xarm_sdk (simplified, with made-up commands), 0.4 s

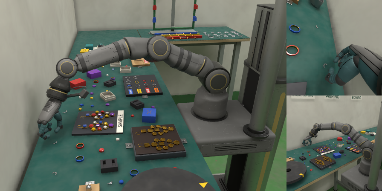R 648 187 23, -1 -1 -100, 63 77 -1, 10, tips 14 24 90, 14 55 91, 5 36 62. Base. Camera 447 901 504, -11 -89 -45, -99 12 0
arm.set_servo_cartesian([647.6, 187.3, 23.3, -179.4, 0.0, 140.7])
arm.set_gripper_position(101)
arm.move_thumb(14.3, 23.5, 90.2)
arm.move_index(14.5, 55.2, 91.4)
arm.move_middle(5.2, 36.2, 61.9)
base.move(0.0, 0.0, 0.0)

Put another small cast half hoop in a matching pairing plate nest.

arm.set_servo_cartesian([650.0, 189.7, 12.6, -179.7, 0.2, 140.8])
arm.set_gripper_position(99)
arm.move_thumb(13.9, 23.6, 90.2)
arm.move_index(14.4, 55.1, 91.4)
arm.move_middle(5.2, 36.3, 62.1)
